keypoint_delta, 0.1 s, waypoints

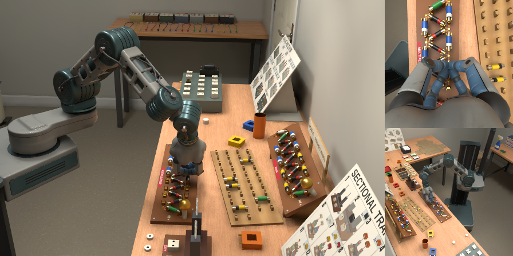R -4 737 1223, 2 89 45, 68 32 -66, 3, tips 0 -11 156, 11 0 156, 0 11 156, -11 0 156. Base. Camera 794, 1 44 90, 100 -1 0

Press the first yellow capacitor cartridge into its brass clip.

R500501500502501497496498503t500501500i500500501m500500501r500500501 B500500500
